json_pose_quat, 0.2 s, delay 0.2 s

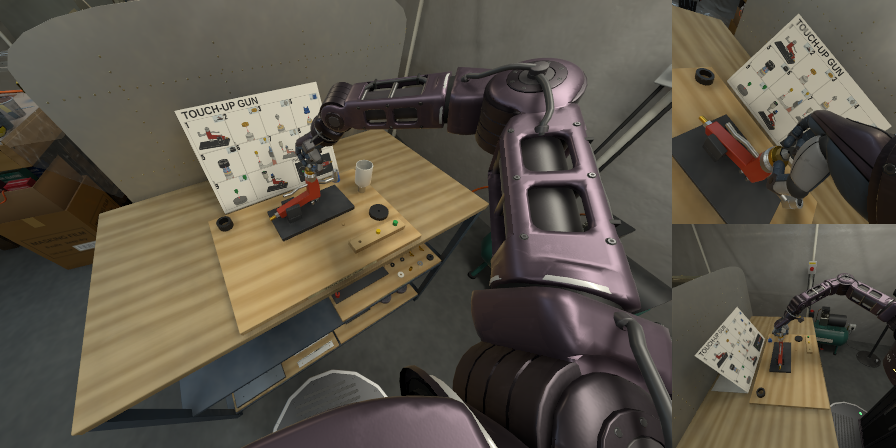R 597 -110 1026, -1 -1 -100, 90 44 -1, 12, tips 15 22 90, 14 57 92, 5 36 62, -8 33 54, -18 33 48. Base. Camera 124 -26 1380, 61 -20 -77, -31 -95 0
{"arm": {"position": [0.597, -0.110, 1.026], "rotation": [0.001, -0.527, -0.850, 0.004], "gripper": 0.012, "thumb": [0.015, 0.022, 0.090], "index": [0.014, 0.057, 0.092], "middle": [0.005, 0.036, 0.062], "ring": [-0.008, 0.033, 0.054], "little": [-0.018, 0.033, 0.048]}, "base": [0.000, 0.000, 0.000]}

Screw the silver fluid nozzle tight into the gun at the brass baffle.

{"arm": {"position": [0.600, -0.109, 1.026], "rotation": [0.001, -0.236, -0.972, 0.000], "gripper": 0.006, "thumb": [0.014, 0.023, 0.091], "index": [0.015, 0.047, 0.092], "ring": [-0.008, 0.034, 0.055], "little": [-0.018, 0.033, 0.050]}}
